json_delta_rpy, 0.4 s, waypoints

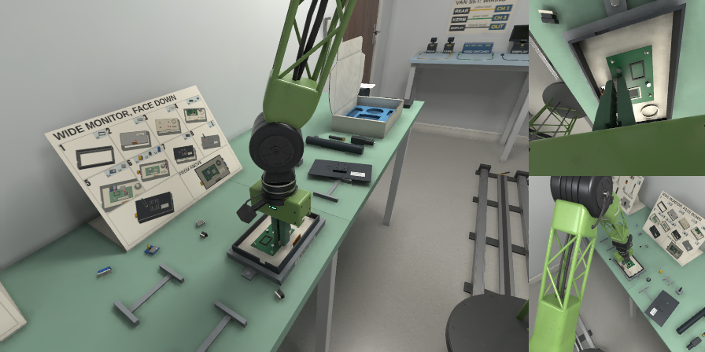R 772 10 819, 0 1 -100, 84 -55 0, 5. Base. Camera 762 425 1246, 7 -85 -52, -100 -4 -8

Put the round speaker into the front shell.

{"arm": {"position": {"x": 0.0, "y": 0.0, "z": 6.0}, "rotation": {"roll": -0.4, "pitch": 0.5, "yaw": 0.2}, "grip": 0.19}}
